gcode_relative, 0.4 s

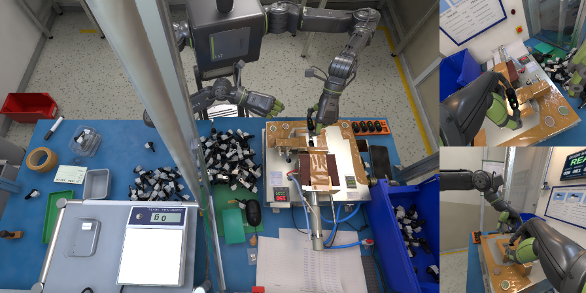R 414 107 239, 4 71 -70, 72 47 52, 6, tips 15 32 125, 15 62 125, 7 44 74, -10 40 66, -21 39 60. L 499 204 206, -5 -23 -97, -97 24 0, 34, tips 15 -13 111, 16 -80 112, 7 -45 64, -10 -42 58, -22 -41 53. Base. Camera 865 -196 1014, -41 7 -91, 23 97 -3

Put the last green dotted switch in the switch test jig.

T1 G91 G1 X-1.7 Y-0.9 Z-28.0 A-0.4 B13.1 C-7.7 S5.5
T2 G91 G1 X23.2 Y21.0 Z-35.6 A11.3 B-1.3 C0.2 S18.9
